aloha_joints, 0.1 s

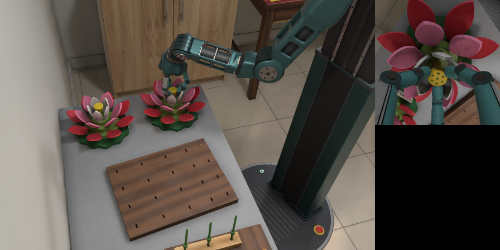R joints 47 18 83 -29 -73 -132, 347 -365 121, 0 0 -100, 6 100 0, 25, tips 0 -21 152, 18 10 152, -18 11 152. Torso joints 779. Base. Camera 913 504 1057, -40 -55 -74, -83 56 3
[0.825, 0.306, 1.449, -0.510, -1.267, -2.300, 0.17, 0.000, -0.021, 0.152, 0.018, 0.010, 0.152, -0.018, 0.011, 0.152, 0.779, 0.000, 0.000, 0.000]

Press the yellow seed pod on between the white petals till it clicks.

[0.826, 0.311, 1.427, -0.510, -1.259, -2.297, 0.07, 0.000, -0.011, 0.148, 0.006, 0.003, 0.146, -0.005, 0.003, 0.146, 0.779, 0.000, 0.000, -0.001]
